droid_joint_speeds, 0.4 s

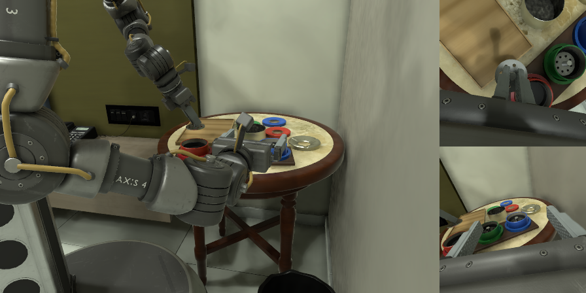R joints -18 4 2 89 -47 17 -10, 395 -104 270, 72 69 0, 69 -72 0, 110. L joints 39 39 -110 120 24 -83 -92, 355 195 231, 50 6 -87, 12 -99 0, 12. Torso joints 663. Base. Camera 56 -697 532, 36 85 -38, 91 -40 -4

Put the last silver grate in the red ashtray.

[0.00, 0.00, 0.00, 0.00, 0.00, 0.00, 0.00, 0.00, 0.22, -0.38, -0.40, -0.01, -0.14, -0.14, 0.27, 1.00, 0.000, 0.000, 0.000, 0.000]
